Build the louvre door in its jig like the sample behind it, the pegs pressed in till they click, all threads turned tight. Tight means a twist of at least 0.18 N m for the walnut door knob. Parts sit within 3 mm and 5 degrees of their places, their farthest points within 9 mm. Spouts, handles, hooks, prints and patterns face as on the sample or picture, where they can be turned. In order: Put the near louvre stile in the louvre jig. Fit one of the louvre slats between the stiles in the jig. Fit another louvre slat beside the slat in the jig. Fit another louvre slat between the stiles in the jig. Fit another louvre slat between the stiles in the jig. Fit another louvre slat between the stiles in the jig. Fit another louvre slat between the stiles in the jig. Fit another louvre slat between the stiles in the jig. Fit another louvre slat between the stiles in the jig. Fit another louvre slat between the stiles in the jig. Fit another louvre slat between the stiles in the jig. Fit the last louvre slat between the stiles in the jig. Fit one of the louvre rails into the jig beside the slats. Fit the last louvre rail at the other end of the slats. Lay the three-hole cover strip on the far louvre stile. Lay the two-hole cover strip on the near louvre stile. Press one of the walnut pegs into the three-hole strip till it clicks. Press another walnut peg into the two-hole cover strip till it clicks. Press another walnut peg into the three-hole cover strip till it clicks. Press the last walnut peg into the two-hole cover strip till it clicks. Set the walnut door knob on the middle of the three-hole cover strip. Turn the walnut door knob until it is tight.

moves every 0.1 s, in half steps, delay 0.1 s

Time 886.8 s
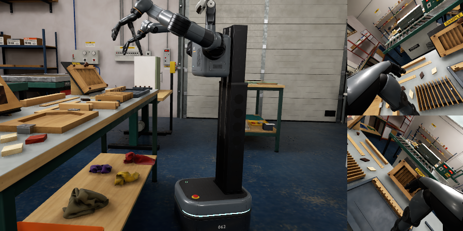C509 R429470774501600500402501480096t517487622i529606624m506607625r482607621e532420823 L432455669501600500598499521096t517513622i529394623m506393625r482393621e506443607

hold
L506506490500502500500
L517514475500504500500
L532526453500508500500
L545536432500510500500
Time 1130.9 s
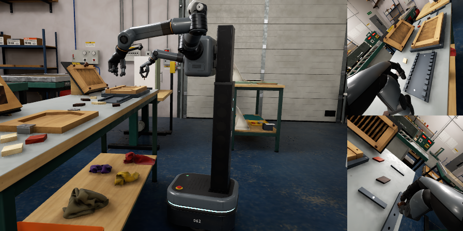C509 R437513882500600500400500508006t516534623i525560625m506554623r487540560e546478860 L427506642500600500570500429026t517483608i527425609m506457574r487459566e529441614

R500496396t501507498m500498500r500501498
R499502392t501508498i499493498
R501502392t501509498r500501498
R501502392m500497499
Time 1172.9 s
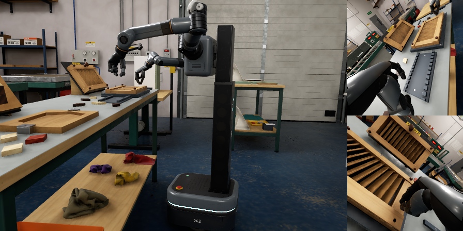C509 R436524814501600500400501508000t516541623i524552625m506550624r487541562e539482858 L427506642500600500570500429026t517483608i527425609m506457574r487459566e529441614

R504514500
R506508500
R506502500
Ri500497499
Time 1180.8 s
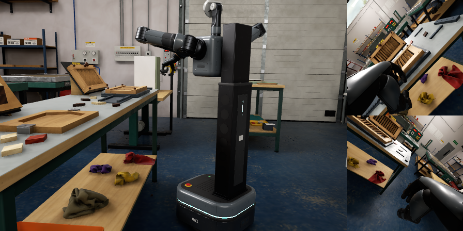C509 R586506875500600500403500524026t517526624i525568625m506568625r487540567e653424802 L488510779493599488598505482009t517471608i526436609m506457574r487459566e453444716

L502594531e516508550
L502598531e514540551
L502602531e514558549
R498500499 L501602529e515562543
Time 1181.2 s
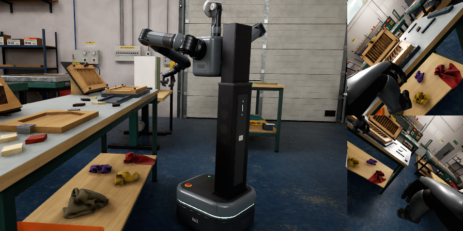C509 R586506875500600500403500524026t517526624i525568625m506568625r487540567e653424802 L489531786492599488598505482009t517471608i526436609m506457574r487459566e457446728

L501604529e516562539
Re500498500 L502602531e520568536
L504602532e522578531
L504600532
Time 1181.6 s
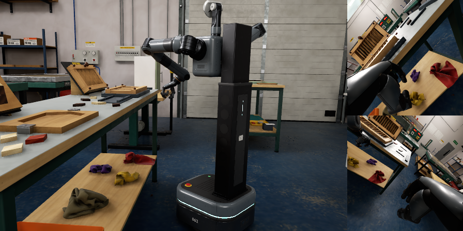C509 R586506875500600500403500524026t517526624i525568625m506568625r487540567e653424802 L489554792493599487598505482009t517471608i526436609m506457574r487459566e461460737

L503600529
R500498500 L503600529
L503596529e540562523
L501588529e543556522
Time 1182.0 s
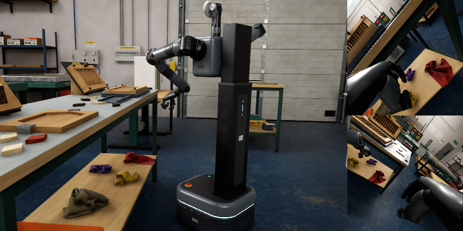C509 R586506875500600500403500524026t517526624i525568625m506568625r487540567e653424802 L490576799493599488598505482009t517471608i526436609m506457574r487459566e468476743

L502576522
L503562519501502498500e528552501
L503542514e519544495
L501526507502500501500e512534492
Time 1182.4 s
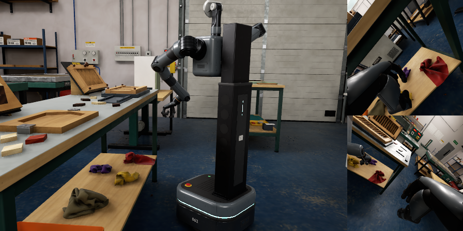C509 R586506875500600500403500524026t517526624i525568625m506568625r487540567e653424802 L490591804493599487598504481009t517471608i526436609m506457574r487459566e476488746

L499512502
L500504500
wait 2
R500502500 L500502500
R500508500e500508500 L500508500e500508500
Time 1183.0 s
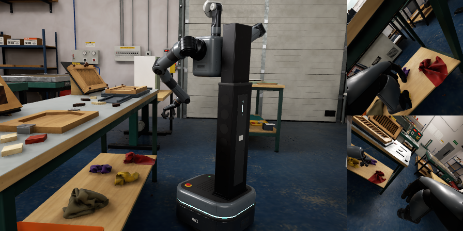C509 R586506875500600500403500524026t517526624i525568625m506568625r487540567e653424802 L490593804492599488598505481009t517471608i526436609m506457574r487459566e478492745

R500516500e500518500 L500516500e500518500
R500524500e500526500 L500524500e498526499
R500532500e500534500 L500532500e500532500
R498542499e500540500 L500542500e500540500
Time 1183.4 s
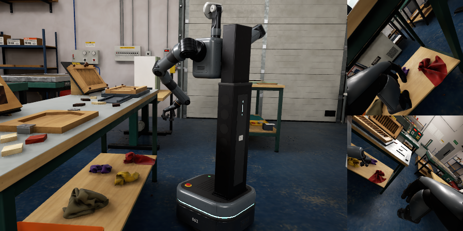C509 R586509875500600500403500524026t517526624i525568625m506568625r487540567e653427802 L490596804492599488598505481009t517471608i526436609m506457574r487459566e478496745

R499548497e499544502 L500548500e503546499
R501552498e499544502 L500552500e504550500
R500548500e499544502 L500550500e503546499
R500546500e499544502 L501546498e501546498
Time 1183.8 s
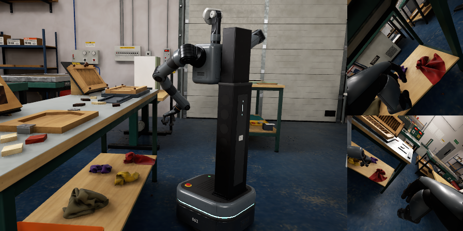C509 R586520875500600500403500524026t517526624i525568625m506568625r487540567e653437802 L490607804492599488598505481009t517471608i526436609m506457574r487459566e479506745

R500544500e500544500 L500542500e500544500
R500542500e500544500 L500542500e498542499
R500542500e500544500 L500542500e498542499
R500542500e500542500 L500542500e500542500
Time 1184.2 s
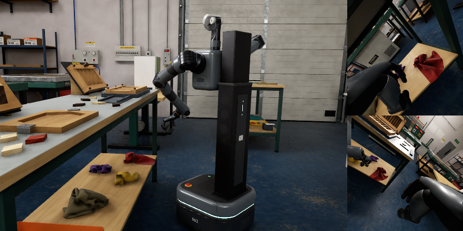C509 R586530875500600500403500524026t517526624i525568625m506568625r487540567e653446803 L490617804493599488598505481009t517471608i526436609m506457574r487459566e479516745

R500540500e500542500 L500540500e500542500
R500542500e500542500 L500542500e500542500
R500540500e501542498 L498542499e498542499
R500542500e500542500 L500542500e498542499
